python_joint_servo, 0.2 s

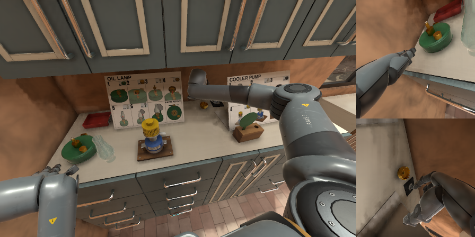R joints 78 63 -85 84 48 -84 33, 677 -407 129, -26 -68 -68, 96 -15 -22, 50, tips 17 1 124, 28 91 125, 6 44 75, -13 40 66. L joints -11 8 -8 144 -23 -103 37, 396 322 63, 3 4 -100, -76 -64 -5, 29, tips 58 -103 74, 34 -145 95, 6 -153 101, -22 -144 97. Torso joints 647. Base. Head -17 41. Camera 130 -25 529, 72 -22 -66, -30 -96 0
right.servo_j([1.355, 1.105, -1.480, 1.466, 0.842, -1.459, 0.575])
right.gripper.move(0.050)
right.move_thumb(0.017, 0.001, 0.124)
right.move_index(0.028, 0.091, 0.125)
right.move_middle(0.006, 0.044, 0.075)
right.move_ring(-0.013, 0.040, 0.066)
left.servo_j([-0.189, 0.146, -0.147, 2.509, -0.399, -1.804, 0.649])
left.gripper.move(0.029)
left.move_thumb(0.058, -0.103, 0.074)
left.move_index(0.034, -0.145, 0.095)
left.move_middle(0.006, -0.153, 0.101)
left.move_ring(-0.022, -0.144, 0.097)
torso.move(0.647)
base.move(0.000, 0.000, 0.000)
head.move(-0.300, 0.722)

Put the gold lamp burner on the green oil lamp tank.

right.servo_j([1.318, 1.078, -1.421, 1.365, 0.871, -1.370, 0.690])
right.move_thumb(0.017, 0.000, 0.124)
right.move_index(0.027, 0.091, 0.125)
left.servo_j([-0.189, 0.146, -0.148, 2.509, -0.400, -1.805, 0.649])
left.move_thumb(0.058, -0.104, 0.074)
left.move_index(0.033, -0.144, 0.095)
left.move_ring(-0.022, -0.145, 0.097)
